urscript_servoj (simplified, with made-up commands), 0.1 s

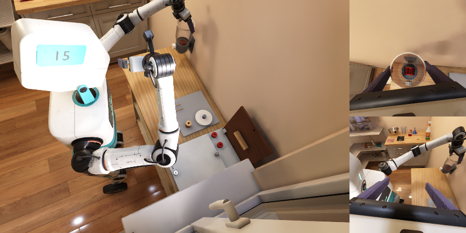R joints 108 11 -41 85 -57 95 5, 287 75 1396, -22 70 -68, 98 14 -17, 128. L joints 93 51 -56 56 -122 94 22, 631 536 1162, 43 20 -88, 43 -90 0, 112. Torso joints 399. Base. Camera 257 -476 2012, 18 42 -89, 97 -20 10
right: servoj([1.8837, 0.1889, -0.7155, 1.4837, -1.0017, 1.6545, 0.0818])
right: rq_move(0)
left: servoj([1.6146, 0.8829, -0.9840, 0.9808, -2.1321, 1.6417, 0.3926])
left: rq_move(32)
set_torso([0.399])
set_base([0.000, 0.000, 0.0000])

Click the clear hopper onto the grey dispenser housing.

right: servoj([1.8822, 0.1898, -0.7157, 1.4856, -1.0023, 1.6537, 0.0821])
left: servoj([1.5685, 0.8846, -0.9881, 0.9563, -2.1205, 1.5997, 0.3846])
left: rq_move(48)
set_torso([0.398])
set_base([0.000, 0.000, -0.0003])
